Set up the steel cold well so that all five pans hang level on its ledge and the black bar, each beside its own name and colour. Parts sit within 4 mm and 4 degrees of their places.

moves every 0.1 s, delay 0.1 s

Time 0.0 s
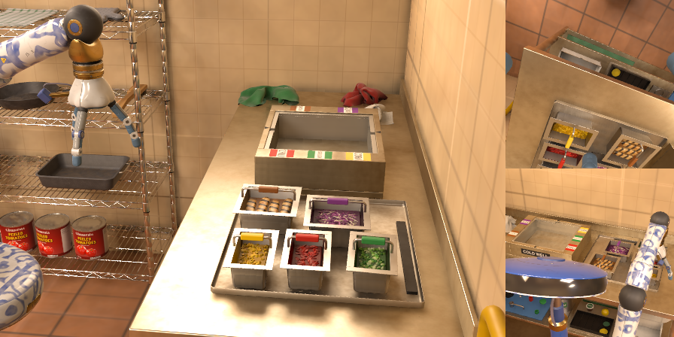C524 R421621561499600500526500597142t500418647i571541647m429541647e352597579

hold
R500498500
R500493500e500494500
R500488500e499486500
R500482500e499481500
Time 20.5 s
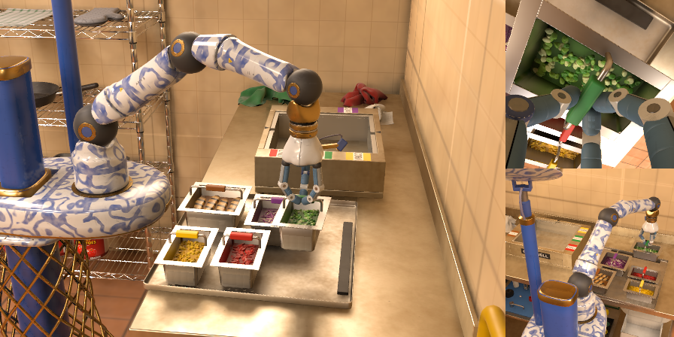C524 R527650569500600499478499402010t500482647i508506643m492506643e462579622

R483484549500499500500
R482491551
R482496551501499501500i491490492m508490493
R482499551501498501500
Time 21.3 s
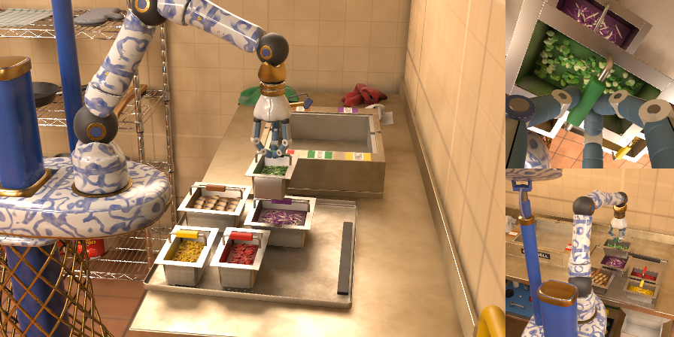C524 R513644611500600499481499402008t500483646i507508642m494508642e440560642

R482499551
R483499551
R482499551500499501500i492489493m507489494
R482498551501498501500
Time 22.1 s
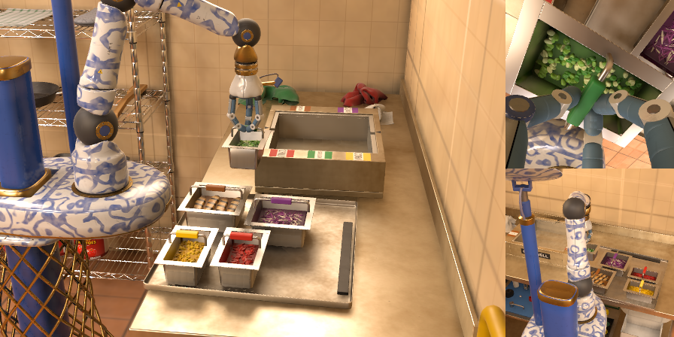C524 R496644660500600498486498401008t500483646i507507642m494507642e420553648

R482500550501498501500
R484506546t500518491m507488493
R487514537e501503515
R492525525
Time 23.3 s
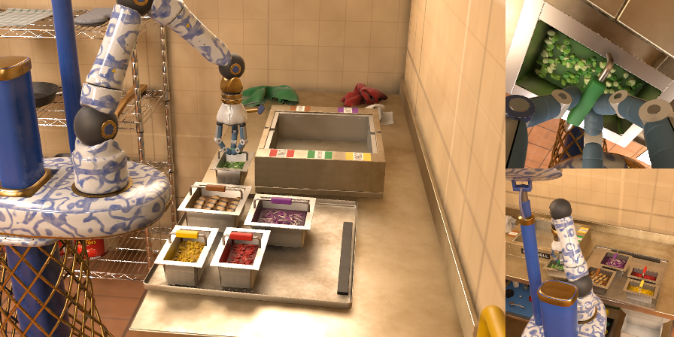C524 R486674686499600499487499401009t500483646i507508642m494508642e428560664

R500499499
hold
R500499501501500499500
R500500501503500499500
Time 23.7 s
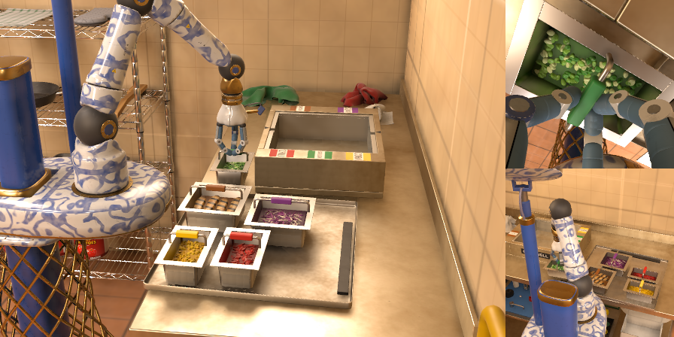C524 R486674686499600499487499401009t500483646i507508642m494508642e428560664

R500502501504500499500
R500503501504501499500
R500504501503501499500
R500507500
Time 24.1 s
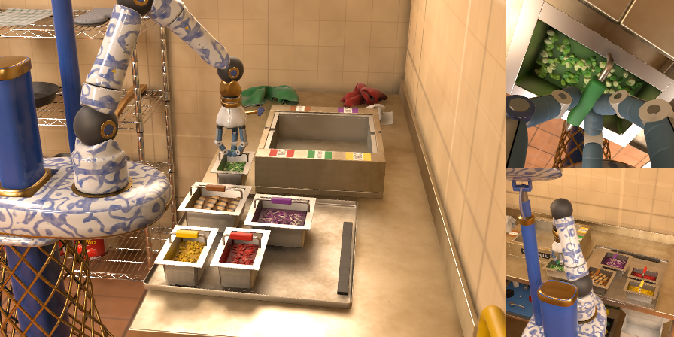C524 R486676687500600504487504401009t500483646i507508642m494508642e428559662

R500507500
hold
hold
R500501500t500513494i493493495m507492495
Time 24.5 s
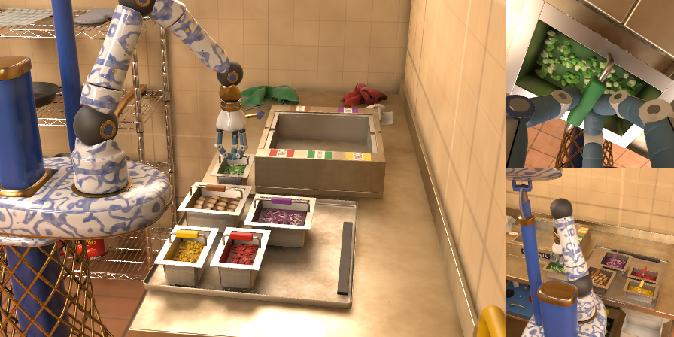C524 R487678687501600505487506401009t500483646i506508642m494508642e430560663

Rt500504498i498497498m502497498
Rt500499500i501500500m499500500
Rt500499500i501501500m499501500
Rt500499500i502501500m498501500
Rt500498500i502501500m498501500
Rt500494499i507503501m493503501
Rt500488499i515506503m485506503
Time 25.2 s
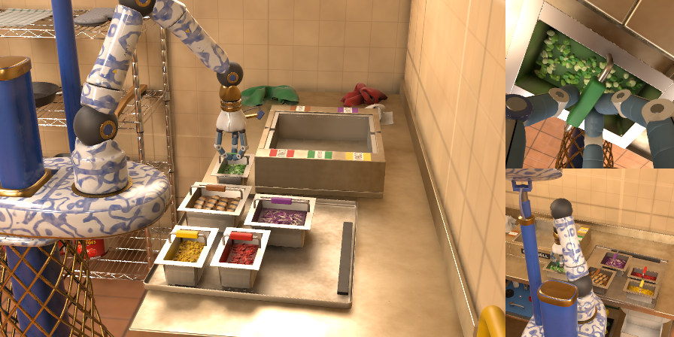C524 R487678687501600505487506401014t500480647i508509642m492509642e430560663

Rt500488500i517506504m483507504
Ri513505503m486505503
Ri508503502m491503502
hold
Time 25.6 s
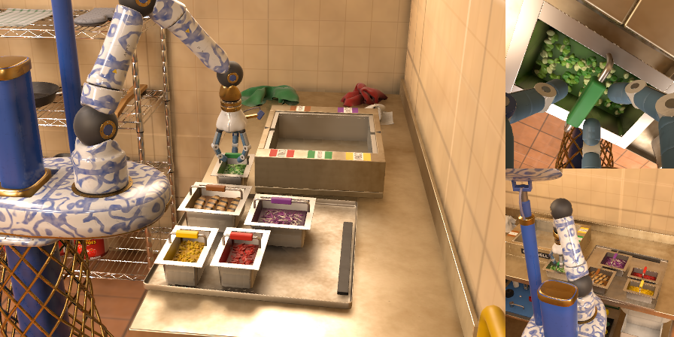C524 R487678687501600505487505401045t500468646i525515646m475516646e430560663

hold
hold
Ri501500500m499500500
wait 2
R500501500
hold
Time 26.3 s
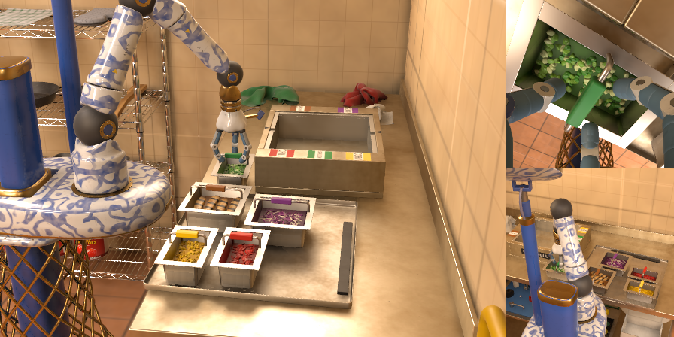C524 R487678687501600505487505401050t500467647i528516647m472517647e430560663

hold
hold
R500493499
R500486499
R500479500
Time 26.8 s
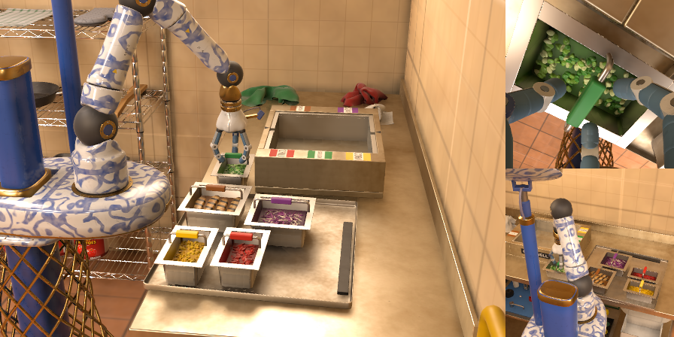C524 R487678687501600505487505401050t500467647i528516647m472517647e429560663

R500474500
R499477500
R500484500
R500492500
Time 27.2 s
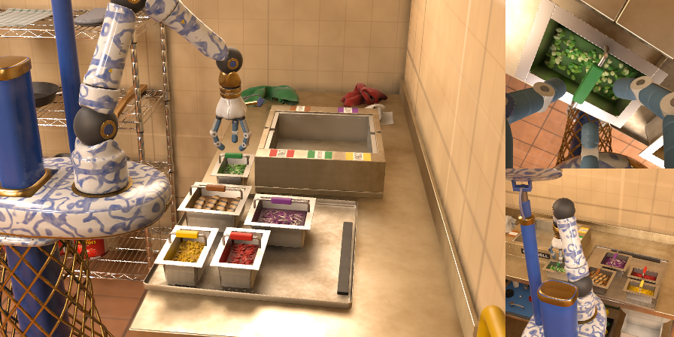C524 R486667687501600506487506401050t500467647i528516647m472517647e424557658

hold
hold
hold
Rt500493502i506504502m494503502
Rt500477505i520511504m480511504
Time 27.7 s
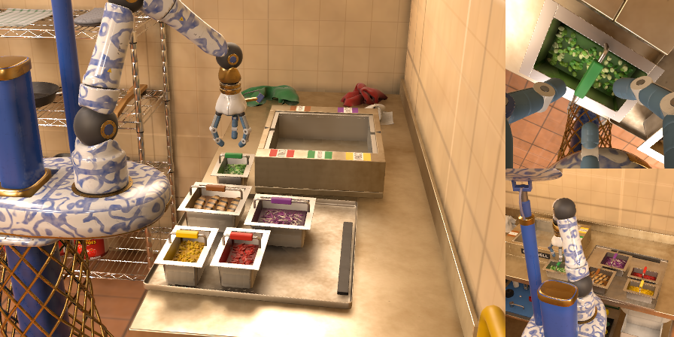C524 R486666687501600505487505401050t500467647i528517647m472517647e424556658

Rt500462502i534519502m466519502
Rt500460498i533519499m467519499
Ri525515496m475515496
R500499500
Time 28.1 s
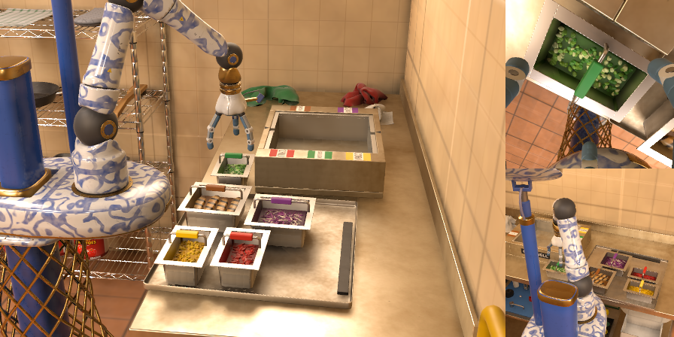C524 R486666687501600505487505401136t500422648i565537649m435537649e424556658

Rt500495499
Rt500498499
hold
R501500498t500504500i498499500m502499500
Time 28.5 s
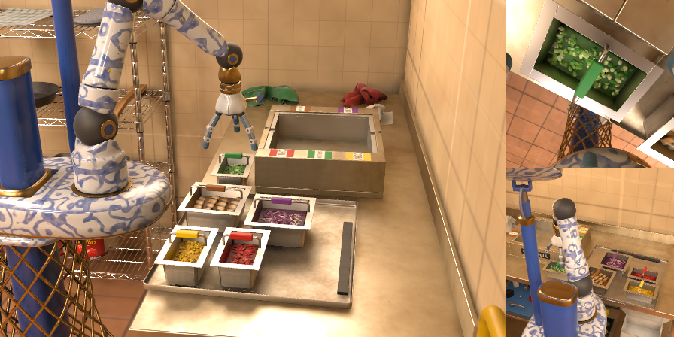C524 R486666687501600505487505401142t500418647i570541647m430541647e424556658

R505498491t500509500i493496500m507496500
R511497482500499500500t500512500i491494500m509494500
R518497469500497500500t500510499i491495499m509495499
R523499460499494500500t500508499i492495499m508495499
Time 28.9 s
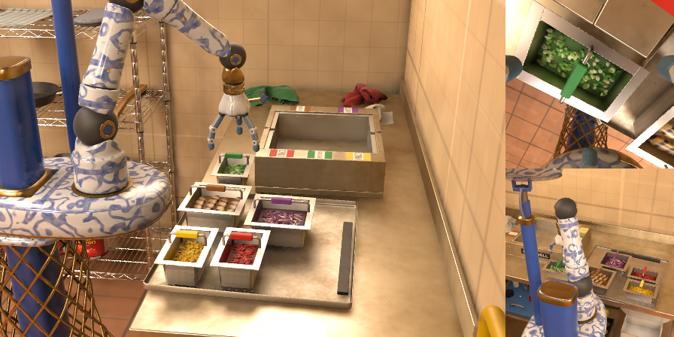C524 R491665679501600505489506401125t500430647i561535647m439535647e426557656

R526500455499493500500t500506499i491495499m509495499
R526500454499493500500t500505500i491495500m509495500
R526499454499493500500t500506500i496497500m504497500
R526499454498494500500t500507500i496498500m504498500
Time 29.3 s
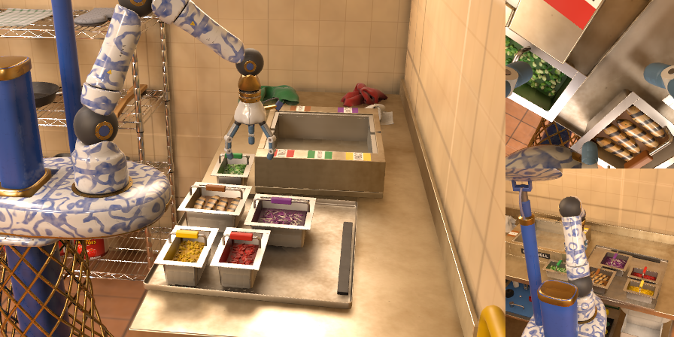C524 R503665659500600505500505400105t500437646i552530647m448530647e434559653

R526500454498494500500t500499501i495497500m505497500
R526500455499493499500t500504501i486492500m514492500
R526500455499493499500t500501500i499500500m501500500
R526500454498493500500t500505500i498499500m502499500
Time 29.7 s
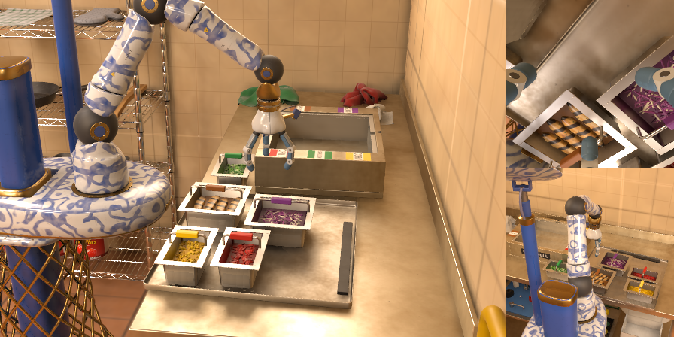C524 R513665641499600503509503400091t500441647i544525647m456525647e441562650

R526500454498493499500t500501500i506504500m494504500
R526499455499493499500t500501500i504502500m496502500
R525499455499493499500
R526500455499493499500
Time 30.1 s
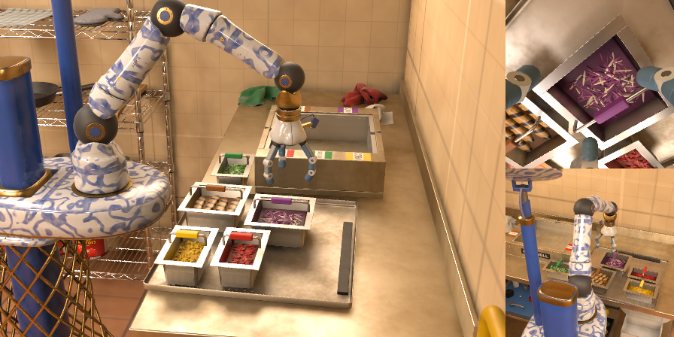C524 R524664621499600502520502402096t500443647i548528647m452528647e452568643

R526501455499493499500
R526503455498494499500
R525507455498494499500
R523511458499494500500
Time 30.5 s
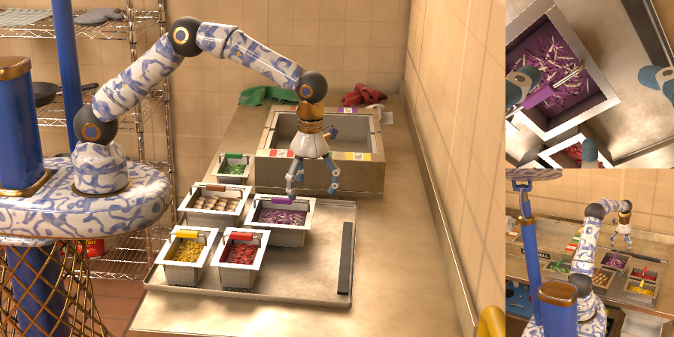C524 R536666601499600500530501404097t500443647i549528647m451528647e464578633

R519516466499495499500
R515519475
R511522483
R508527487
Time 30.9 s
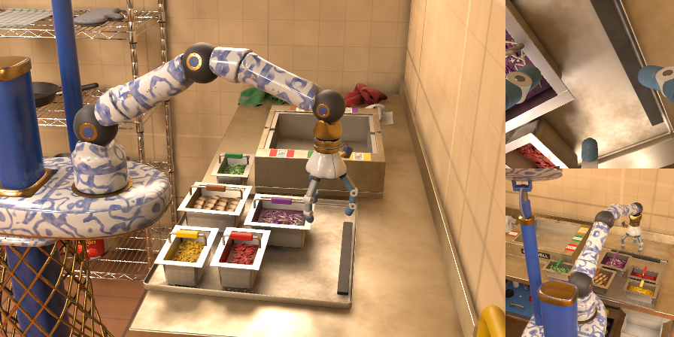C524 R544675586499600500535500406097t500443647i549528647m451528647e474594622

R504530493
R501531498
R500527500
R500522500
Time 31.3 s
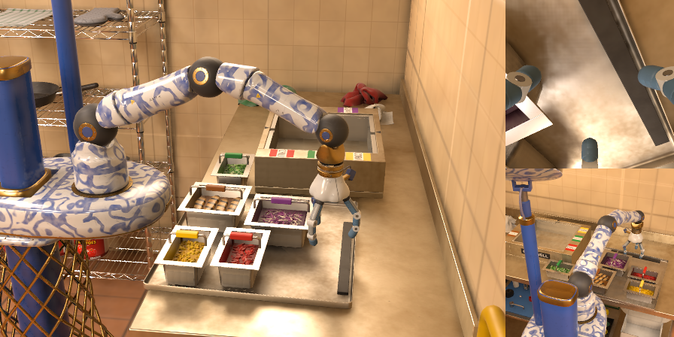C524 R545687584499600500535500406097t500443647i549528647m451528647e476599620

R500512500
R500504500
hold
hold
R497500499
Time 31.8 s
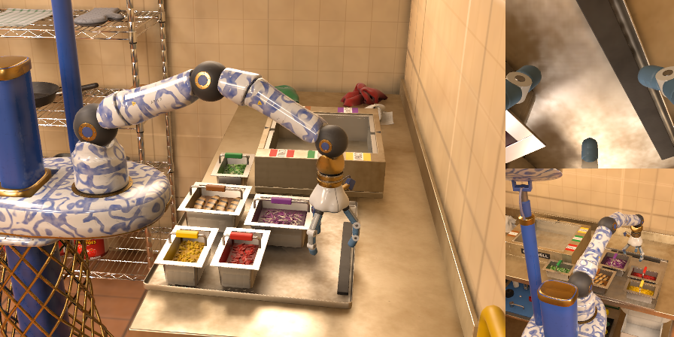C524 R546691584500600499535500406097t500443647i549528647m451528647e477602620

R494500499
R491500500
R489501501
R495503501t500499500
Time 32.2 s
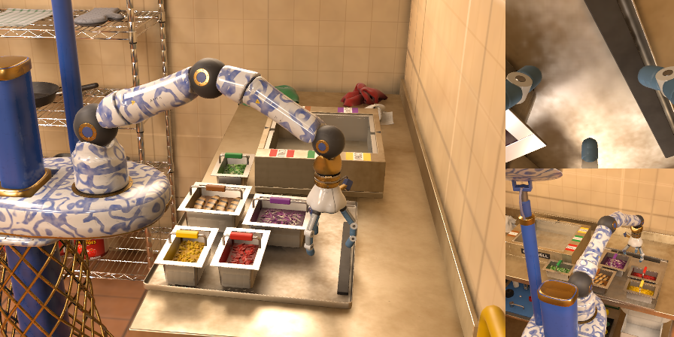C524 R543691584500600499535500406097t500444647i549528647m451528647e476599620

R502507500
R507509499
R507508498
R507504499
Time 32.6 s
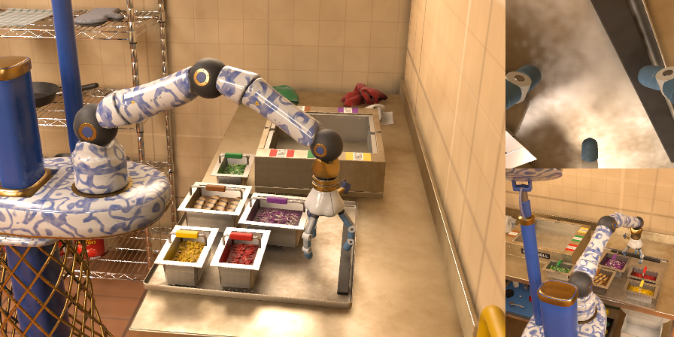C524 R543694584499600499535500406097t500443647i549528647m451528647e477601620

R506502499
R504503499
R501505500
R500504500
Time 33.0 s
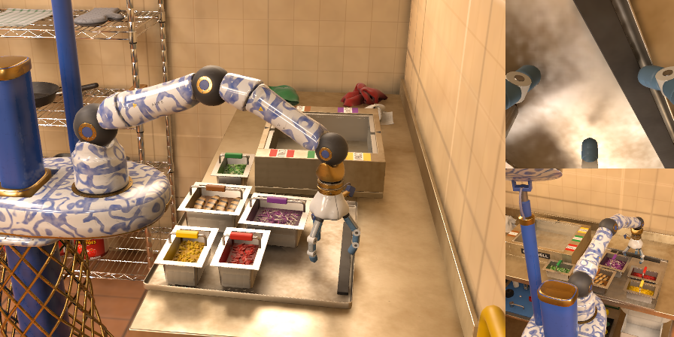C524 R546696583500600499535500406097t500443647i548528647m451528647e478605619

Ri502501500
hold
Ri503502500
Ri492495500
Ri486492500
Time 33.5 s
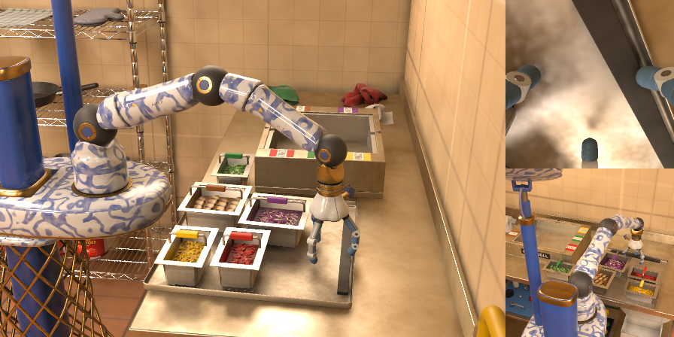C524 R546696583500600499535499406096t500443647i547527646m451528647e478604619

hold
R499501501
hold
hold
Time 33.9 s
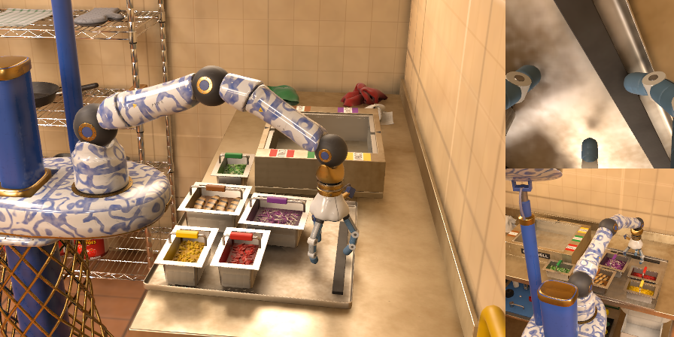C524 R546696584500600499535499406088t500443647i537521647m451528647e478605619

hold
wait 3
Ri489493500
hold
hold
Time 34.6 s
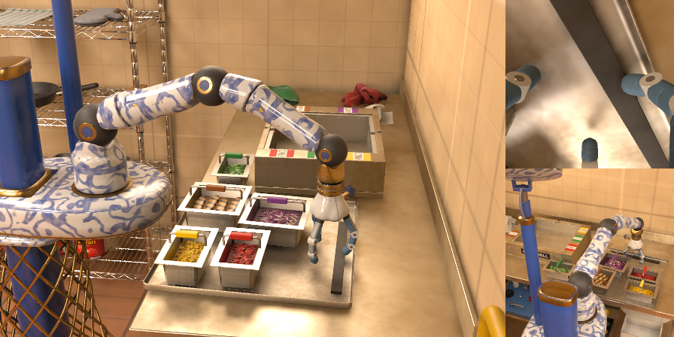C524 R546696584500600499535499406084t500443647i531518647m451528647e478605619

hold
hold
hold
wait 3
R499495500501500501500t500507500i510506500m505497500
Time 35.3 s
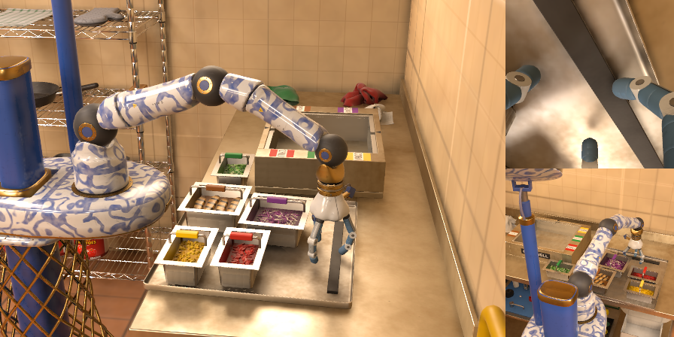C524 R546696584500600499535499406081t500443647i528516647m451528647e478605619

R499489501501499502500t500512500m509494500
R500490500501497501500t500512500m510494500
R501495500500495500500t500512495m510494496
R502499500500491500500t500511491m511494491
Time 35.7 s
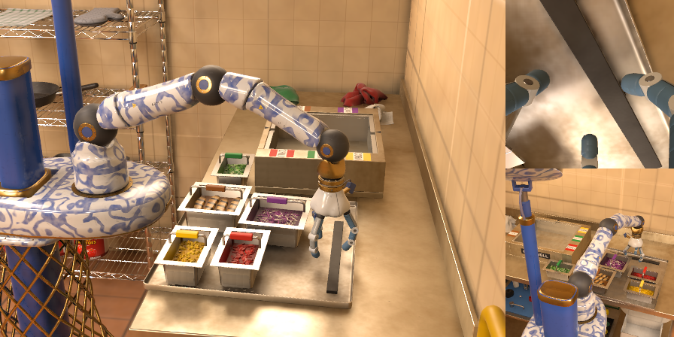C524 R546693584499600500537501407076t500453647i537521647m458524647e478604618

R502500500500488500500t500512487m511494488
R503500499500485500500t500509495i493496496m504498499
R504499499500481500500t500509500i482490491m510494499
R504500499500478500500t500497502i497499495m502499496
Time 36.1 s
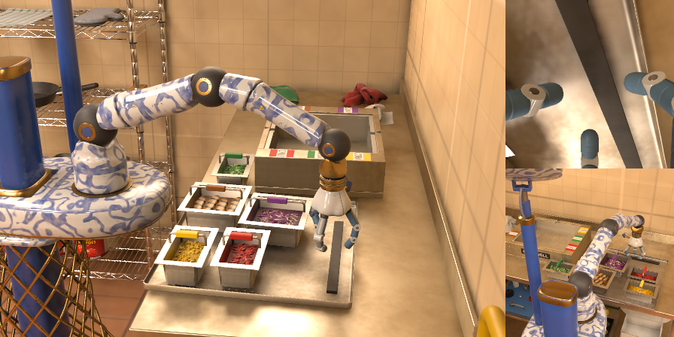C524 R547693584499600500553501415057t500467636i537521646m470517637e478605617

R504500500500477500500t500496499i501501495m500500495
R504500500501477500500t500496497i504502495m497502495
R504500499501477500500t500500496i500500494
R504500499500478500500t500502496i497498494m500500498
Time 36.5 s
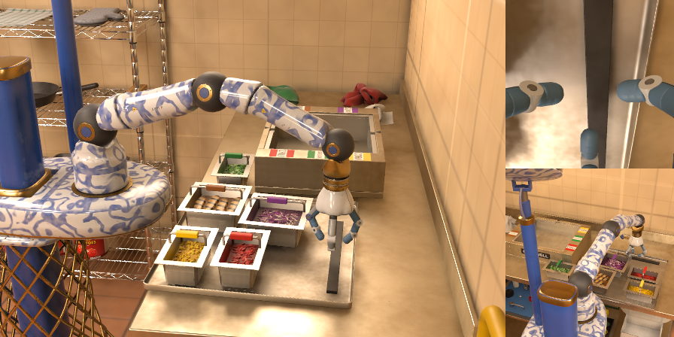C524 R549693584499600501579501438051t500466636i530518639m472516634e478608615

R504500500500479500500t500505499i493496498m507496497
R503501499500480500500t500511497i485491494m515491492
R503501499500482500500t500500499i501500500m499500500
R503500500500485500500t500496501i504502499
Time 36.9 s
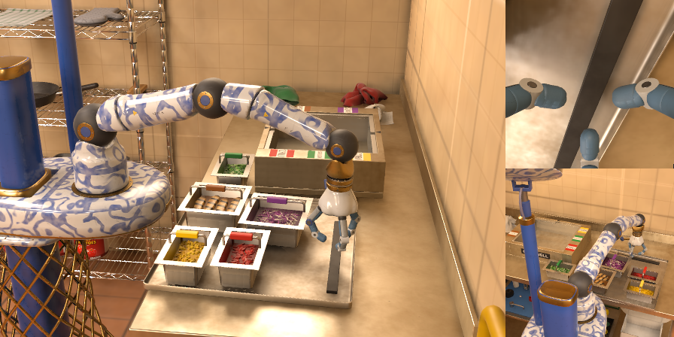C524 R551693583498600501596502471032t500474632i521512632m481511629e479611613

R502501500500489500500t500494501m491505504
R501510500500494500500
R501518500
R500519500
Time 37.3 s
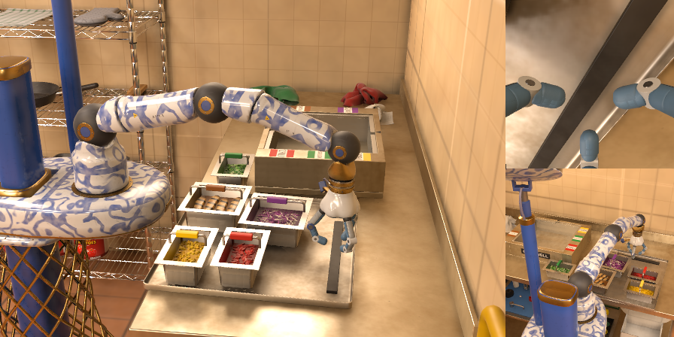C524 R552695583498600501599502484047t500468633i527515632m473515632e479614612

R500516500
R500508500
hold
hold
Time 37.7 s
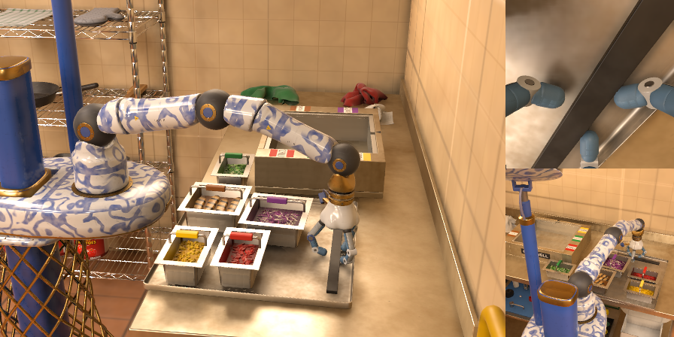C524 R552702583498600500599502484048t500468633i527516632m473516632e480617612

R500502500t500505500i495497500m505498500
R500504500t500511500i491495500m509495500
Rt500511500i490494501m510494501
Rt500511500i490494501m510494501
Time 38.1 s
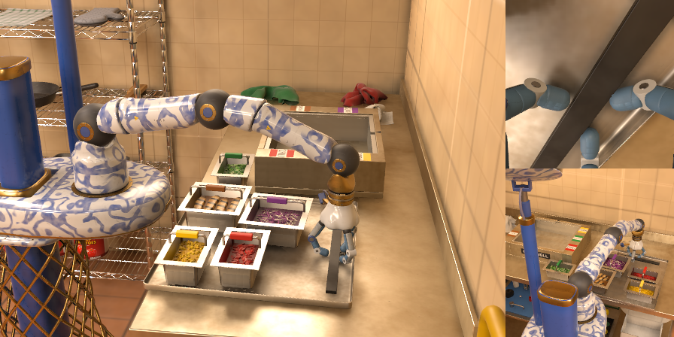C524 R552702583498600500599502484035t500475632i522513632m478513632e480617612

R500504500t500499500i498498500m499500500
Rt500505495i494495494m506495494
Rt500512491i487490488m513491488
Rt500516490i483488485m518488485
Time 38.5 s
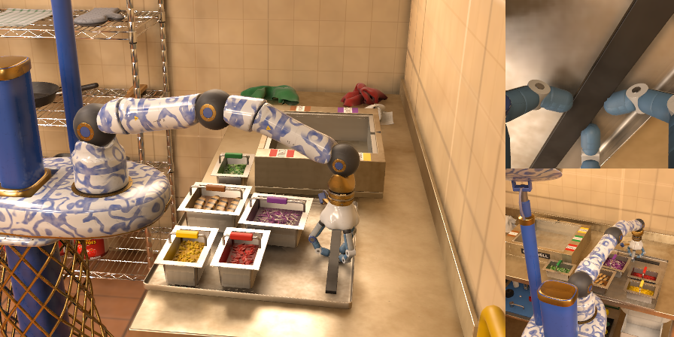C524 R552702583498600500599502484028t500476632i517512631m482512631e480617612

Ri486488489m514488489
Rt500517492i490487492m509487493
Ri495486495m504487496
Rt500517491i492488492m508488492
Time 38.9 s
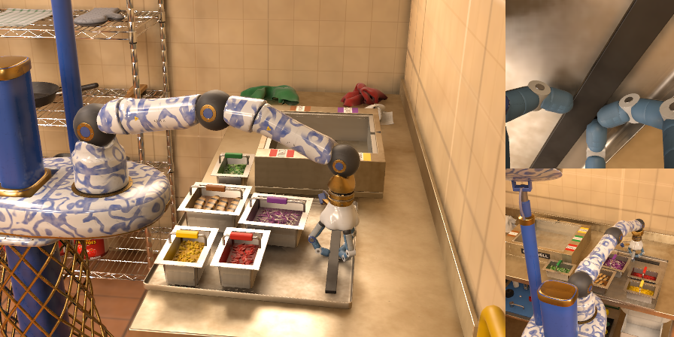C524 R552702583498600500599502484019t500476632i508512627m492512627e480618612

R500502500
R500496500
R500489500
R500481500
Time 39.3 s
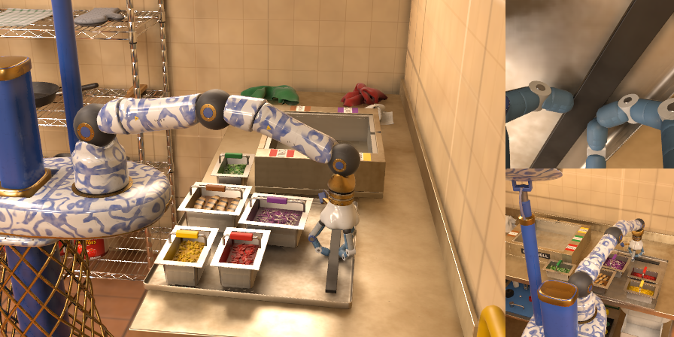C524 R552701583498600501599502484018t500476632i507512628m493512627e480617612

R499479500
R500485500
hold
hold
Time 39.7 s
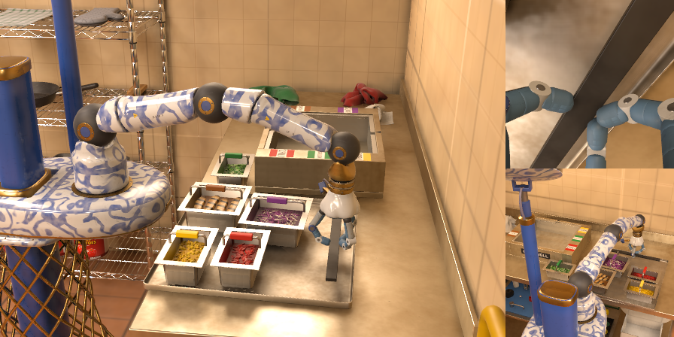C524 R552694583498600500599502484018t500476632i507511628m493512627e479613612

hold
R499491500
R499481501
R499469505
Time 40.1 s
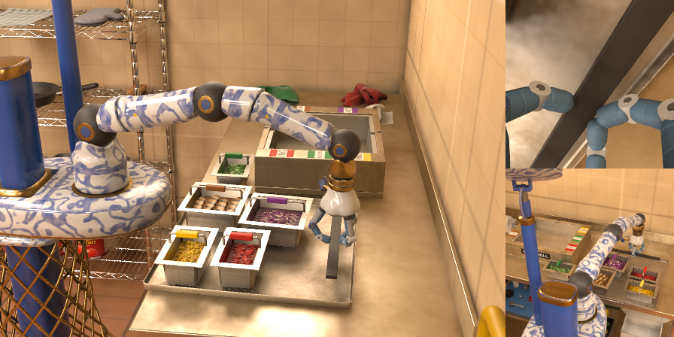C524 R552690583498600500599502484018t500476632i507511628m493512627e478611613

R499461512
R499461522500503500500
R498466530501506500500
R499475532501511500500
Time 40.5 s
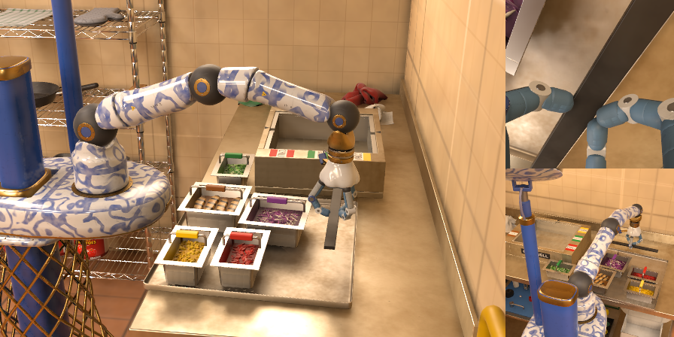C524 R551676590499600501598501481018t500476632i507511628m493511627e477603616

R499484531500516500500e497483523
R499489532500519500500
R498492533500519500500
R498495533501519501500i493487490
